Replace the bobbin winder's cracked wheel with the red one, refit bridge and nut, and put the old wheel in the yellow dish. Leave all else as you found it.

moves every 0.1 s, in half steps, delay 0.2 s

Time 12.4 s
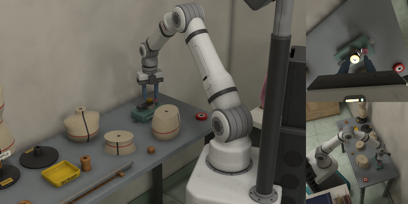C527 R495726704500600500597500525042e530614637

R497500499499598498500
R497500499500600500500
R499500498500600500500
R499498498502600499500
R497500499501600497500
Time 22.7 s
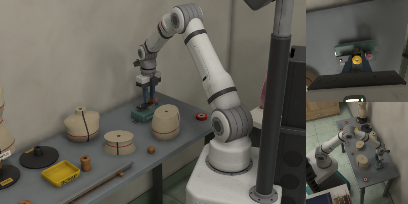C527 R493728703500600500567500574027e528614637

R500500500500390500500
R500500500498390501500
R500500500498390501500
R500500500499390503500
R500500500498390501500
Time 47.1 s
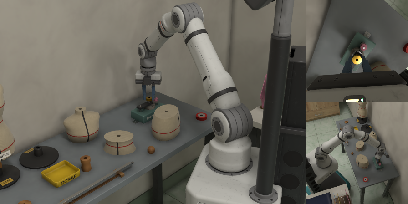C527 R493726703500600500599500516027e529614636

hold
R500500500
R500498500
R500486500
R501468502
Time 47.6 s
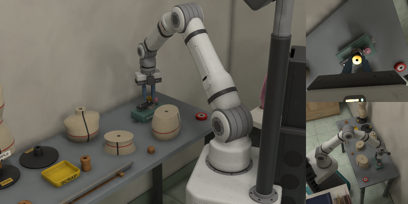C527 R493725703500600500596500529027e529614636

R508460507500512500500
R518460516500526500500
R533472533500534500500
R548484550500536500500
R560506562500536500500
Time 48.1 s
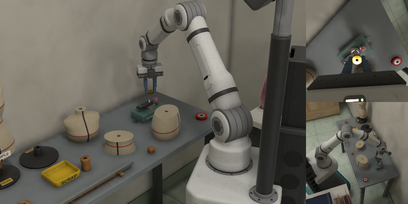C527 R497717706500600500599500513027e532611635

R566526566500538500500
R563550563500538500500
R554572554502536499500
R535584537502532499500
R518586520502526499500
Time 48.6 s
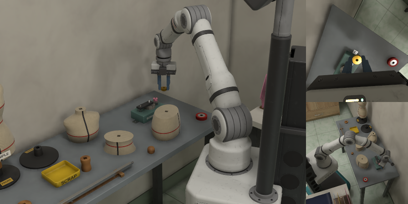C527 R513726723500600500597500478027e538621648

R509568509502516499500
R504546503
R500530500500500500500
R499522498
R500512500
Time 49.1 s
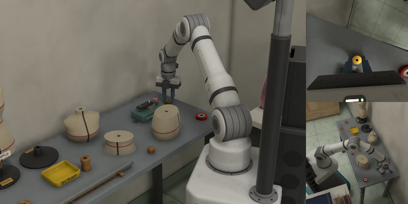C527 R516743726500600500594500465027e537629655

hold
hold
R500500500
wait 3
R500500500500500500515
hold
R500502500
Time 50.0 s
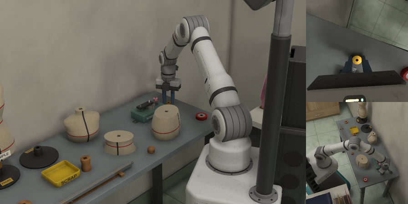C527 R516744726500600500594500465027e537630655

hold
R500496500
R500480500
R499460498502502499500
R496438495507508497500
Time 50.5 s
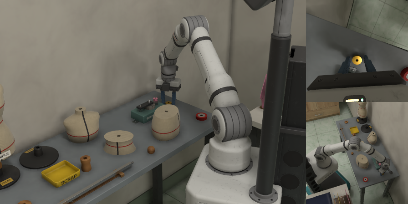C527 R516744726500600500594500465042e537629654

R489426490514512493500
R476422478518516491500
R466426465520518491500
R454440453522520490500
R445456444523520487500
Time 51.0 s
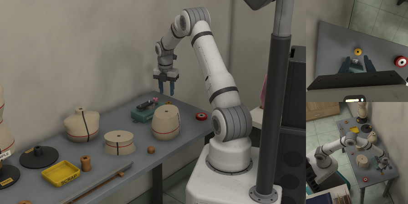C527 R512726722506599511590500456042e536615642

R441472440522520485500
R441484440520520486500
R448500445519522484500
R456512454519522484500
R472522469517520485500
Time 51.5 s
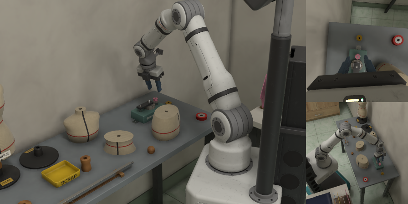C527 R497717707521594528580500440042e525609627

R486528484516516488500
R495538494
R499544498501502497500
R502536499
R500526500
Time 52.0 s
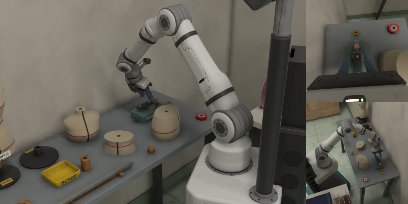C527 R491725701535587536571500430042e516614628

hold
hold
hold
R500500500
R500500500500500500460
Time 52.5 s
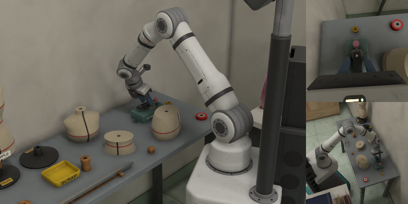C527 R491729701535587535571500430042e515616629

R500500500500500500460
R500500500500500500460
R500500500500500500462
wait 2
R500496500
R500484500
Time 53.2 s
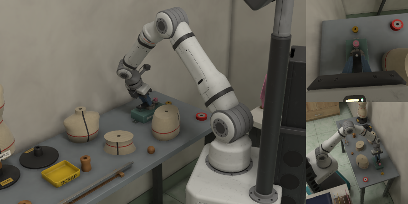C527 R491730701535587535571500430025e515616629

R500470500
R500460500
R499456498500498500500
R494448492500486500500
R484446481500474500500
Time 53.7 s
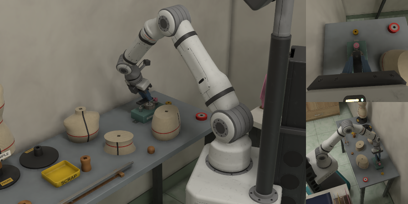C527 R491722701535587536572500430025e517612626

R469462453500468500500
R453486427500466500500
R447510415500466500500
R450534422500468500500
R462566443500472500500
